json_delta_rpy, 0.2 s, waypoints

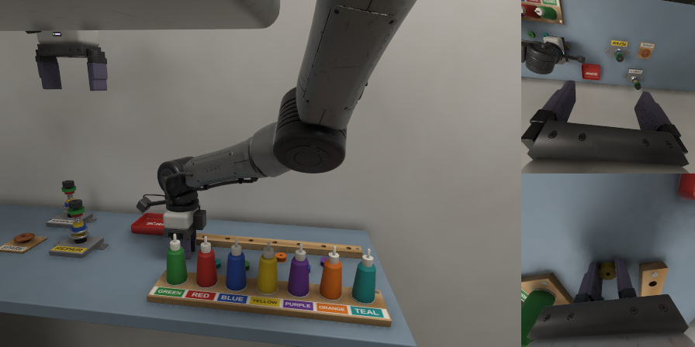R 440 102 13, 0 0 -100, 100 8 0, 24. L 405 302 368, 0 0 -100, 0 100 0, 94. Base. Camera -161 -188 378, 94 19 -27, 20 -98 2

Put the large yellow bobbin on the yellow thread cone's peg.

{"right": {"position": {"x": -1.6, "y": -2.7, "z": 18.0}, "grip": 0.19}, "base": {"forward": 0.1, "left": 0.0, "turn_left": 0.0}}
